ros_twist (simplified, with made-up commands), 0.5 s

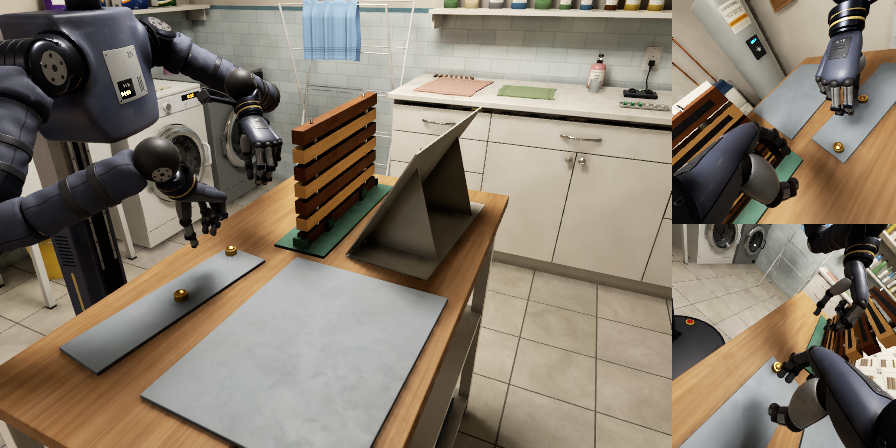R 377 -255 99, 0 0 -100, 14 99 0, 38, tips 15 20 124, 23 73 126, 6 74 125, -10 40 66, -22 39 59. L 431 -64 150, -5 -16 -99, -74 67 -7, 34, tips 15 -22 124, 24 -72 125, 6 -72 125, -10 -40 66, -22 -39 59. Base. Camera 788 -1030 550, -16 87 -46, 99 17 -1

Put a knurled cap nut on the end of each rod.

right_twist: {linear: {x: -0.029, y: -0.141, z: -0.034}, angular: {x: -0.01, y: 0.00, z: 0.18}}
right_gripper: {position: 0.038}
right_thumb: {thumb_x: 0.000, thumb_y: 0.000, thumb_z: 0.000}
right_index: {index_x: 0.000, index_y: 0.000, index_z: 0.000}
right_middle: {middle_x: 0.000, middle_y: 0.000, middle_z: 0.000}
right_ring: {ring_x: 0.000, ring_y: 0.000, ring_z: 0.000}
right_little: {little_x: 0.000, little_y: 0.000, little_z: 0.000}
left_twist: {linear: {x: -0.062, y: -0.165, z: -0.119}, angular: {x: 0.26, y: -0.05, z: 0.30}}
left_gripper: {position: 0.038}
left_thumb: {thumb_x: 0.000, thumb_y: 0.004, thumb_z: 0.002}
left_index: {index_x: 0.000, index_y: 0.000, index_z: 0.000}
left_middle: {middle_x: 0.000, middle_y: -0.004, middle_z: 0.001}
left_ring: {ring_x: 0.000, ring_y: 0.000, ring_z: 0.000}
left_little: {little_x: 0.000, little_y: 0.000, little_z: 0.000}
cmd_vel: {linear: {x: 0.000, y: 0.000}, angular: {z: 0.000}}
